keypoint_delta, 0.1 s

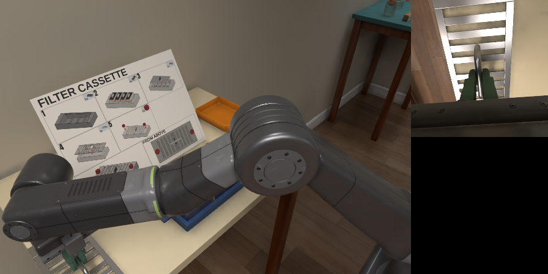R -262 603 380, 0 100 0, 71 0 71, 9. Base. Camera 1496, 0 60 80, 100 0 0

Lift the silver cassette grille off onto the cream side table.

R500500500484500484516500516 B500500500
